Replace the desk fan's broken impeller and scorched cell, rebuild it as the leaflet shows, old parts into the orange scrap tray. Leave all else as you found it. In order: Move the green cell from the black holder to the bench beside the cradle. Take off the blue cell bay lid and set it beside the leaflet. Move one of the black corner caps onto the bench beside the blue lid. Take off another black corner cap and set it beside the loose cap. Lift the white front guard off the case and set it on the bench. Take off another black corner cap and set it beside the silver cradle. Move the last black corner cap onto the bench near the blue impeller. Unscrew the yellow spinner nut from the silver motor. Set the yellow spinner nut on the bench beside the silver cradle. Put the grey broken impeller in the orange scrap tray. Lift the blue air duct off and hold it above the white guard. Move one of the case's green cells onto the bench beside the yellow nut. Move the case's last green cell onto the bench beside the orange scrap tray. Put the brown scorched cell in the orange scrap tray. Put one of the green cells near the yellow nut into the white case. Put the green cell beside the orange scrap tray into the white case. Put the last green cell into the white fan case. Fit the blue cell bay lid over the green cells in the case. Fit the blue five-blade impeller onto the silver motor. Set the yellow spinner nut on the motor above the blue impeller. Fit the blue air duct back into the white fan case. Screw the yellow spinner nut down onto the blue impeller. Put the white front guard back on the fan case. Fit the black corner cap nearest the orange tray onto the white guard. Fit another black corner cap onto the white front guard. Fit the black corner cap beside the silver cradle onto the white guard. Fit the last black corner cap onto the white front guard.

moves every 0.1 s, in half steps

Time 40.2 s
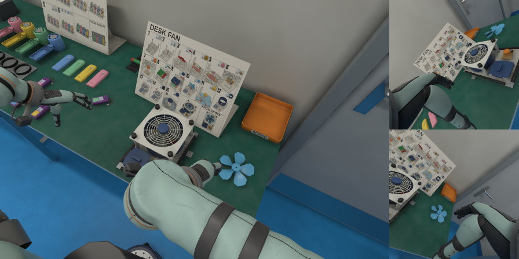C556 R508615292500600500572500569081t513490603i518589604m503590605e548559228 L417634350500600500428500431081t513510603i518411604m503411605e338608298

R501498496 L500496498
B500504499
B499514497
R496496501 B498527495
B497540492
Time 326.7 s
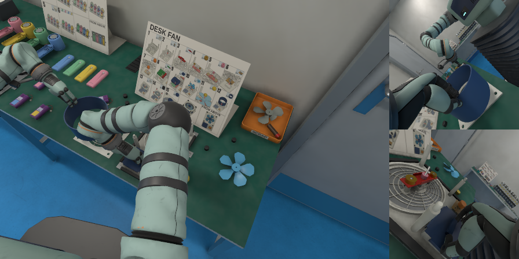C556 R458676333501600503588501453020t514517590i514561591m506538552e493594318 L398655378526596487415529544000t513467604i518459605m504457605e342620329

hold
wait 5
R502504498
R502498498
R502494498
R502490498
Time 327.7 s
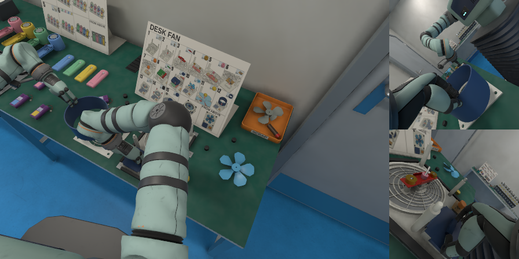C556 R458675334501600503588501453020t514517591i514560592m506538552e493594318 L398655378526596487415529544000t513467604i518459605m504457605e342620329

hold
hold
hold
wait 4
R500498498
R500500498t500513496i502487495
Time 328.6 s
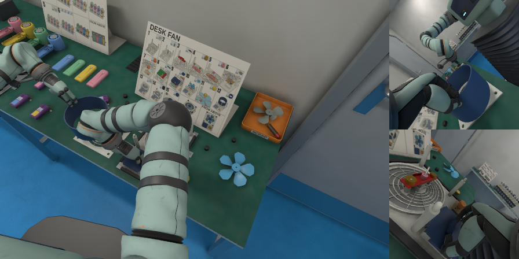C556 R458675334501600503588501453020t514517591i514560592m506538552e493594318 L398655378526596487415529544000t513467604i518459605m504457605e342620329

Rt500505499i501495499
Rt500499500i500501500
Rt500498500
Rt500497500i500502500
Rt500497500i500502500
Rt498495500i499505500m500499501
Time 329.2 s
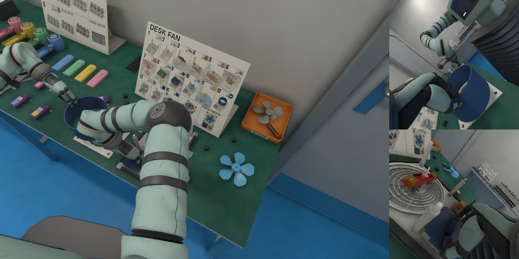C556 R458675334500600503588501453025t514514591i514564592m506538553e493594318 L398655378526596487415529544000t513467604i518459605m504457605e342620329

Rt499497499i499505499m500499505
hold
Ri500501500m500500505
R502494498m500500505
R503482496
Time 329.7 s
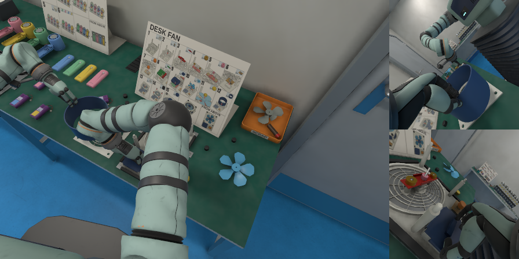C556 R458675334501600503588501453029t513511590i513568592m506537560e493594318 L398655378526596487415529544000t513467604i518459605m504457605e342620329

R503472496m500500503
R501480496
hold
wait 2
R502496498
hold
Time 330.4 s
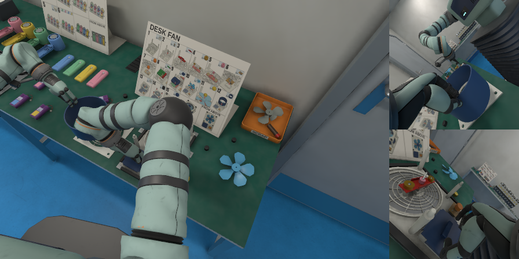C556 R458671334500600503588501453029t513511590i513567592m506537562e493591317 L398655378526596487415529544000t513467604i518459605m504457605e342620329

hold
hold
R502484498
R502474498
R501480496
R501492496
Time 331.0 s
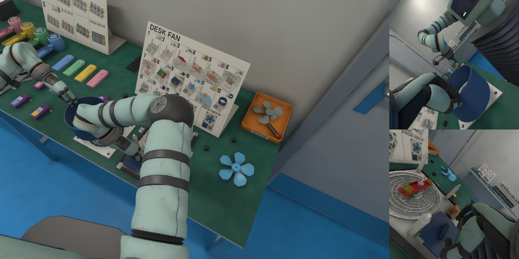C556 R458668334500600503588501453029t513511590i513567592m506537562e494588317 L398655378526596487415529544000t513467604i518459605m504457605e342620329

hold
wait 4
Rt500500501i500501501
Rt501497506i499505507
Rt501490512i499513512
Rt501483512i500517511
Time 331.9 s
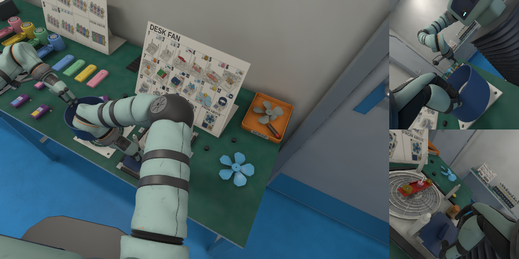C556 R458668334501600503588501453040t514505599i512578602m506537562e494588317 L398655378526596487415529544000t513467604i518459605m504457605e342620329

Rt499482507
Rt499488502i501508500
hold
Rt500498499
hold
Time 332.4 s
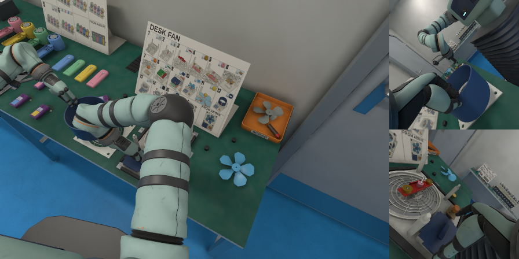C556 R458668334501600503588501453060t513490604i513589604m506537562e494588317 L398655378526596487415529544000t513467604i518459605m504457605e342620329

R512484498500498500500t500505501i500494502
R535458497500492500500t499511501i500488501
R557442498500486502500t499516501i500488501
R575438497500480500500t500514501i500489500
R591448497498476500500t500512500i500489500e573446472
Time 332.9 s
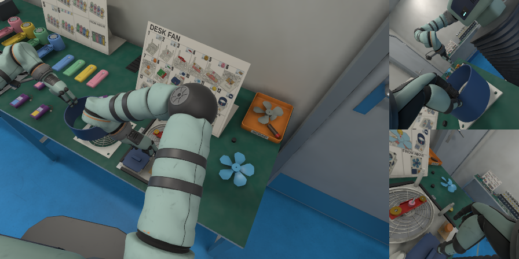C556 R469658333499600504593502462040t513504605i513576605m506537562e504577314 L398655378526596487415529544000t513467604i518459605m504457605e342620329

R601468498498474500500t500511500i500488500e577464469
R606486497498472498500t500505500i500491500
R607494497498472498500t500503500
R607500497498472498500t500502500i500498500
R607506497498470498500
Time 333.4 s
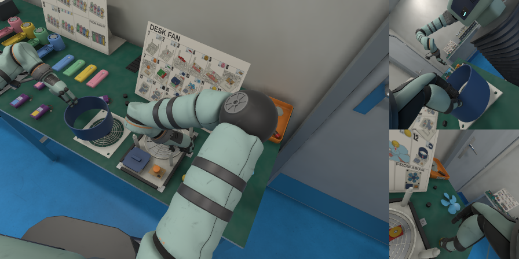C556 R500654333499600502600501491024t513514605i513564605m506537562e526568303 L398655378526596487415529544000t513467604i518459605m504457605e342620329

R606516497500472498500t501505499i501493499
R602528496500474498500t500501500i500499500
R599536498498474498500i500501500
R597540500500474498500
R595542498500474498500
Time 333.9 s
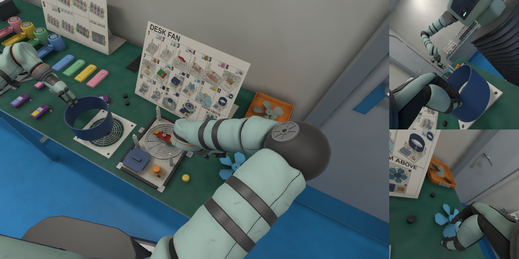C556 R528664333499600500599501517022t513515605i513563605m506537562e543570290 L398655378526596487415529544000t513467604i518459605m504457605e342620329

R597542498500474498500
R587538496500476498500
R569530496500482498500
R545518498502488500500
R520506499
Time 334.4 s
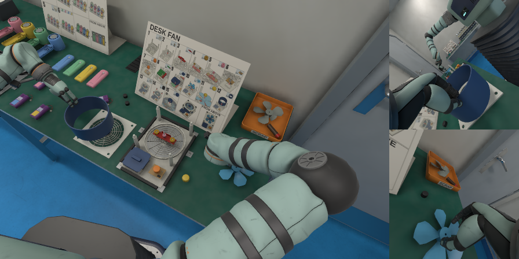C556 R546672332499600500594501533023t513515605i513563605m506537562e552575279 L398655378525596487415528544000t513467604i518459605m504457605e342620329

Lt508463476i496531476m501517488
R498496498500500498500
hold
hold
R500498500
hold
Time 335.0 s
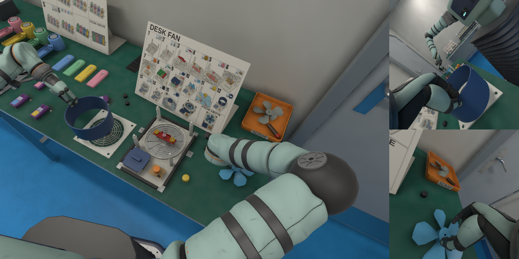C556 R546672332500600500594500534023t513515605i513563605m506537562e552576279 L398655378525596487415529544000t513467604i518459605m503457605e342620329

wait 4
R498496498
hold
hold
R498510498
R499524496
R499528496
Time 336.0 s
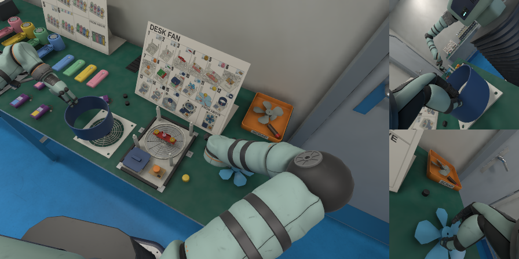C556 R546675332500600500594500534023t513515605i513563605m506537562e551577281 L398655378525596487415528544000t513467604i518459605m503457605e342620329

R501524496
R500512498
R498502498
hold
Rt500503500i500497500
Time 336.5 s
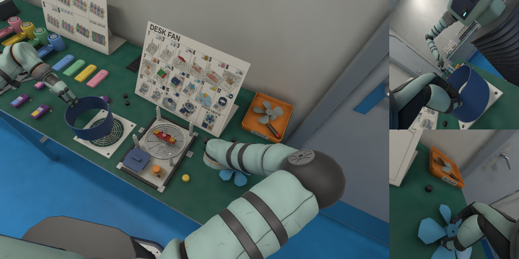C556 R546679332500600500594500533023t513515605i513563605m506537562e551580282 L398655378525596487415528544000t513467604i518459605m503457605e342620329

Rt500506500i500495500 Lt506463476m502516489
hold
Rt500505500i500495500
R500496498t500501500i500499500
Rt501508498i501492498 Lm502515490
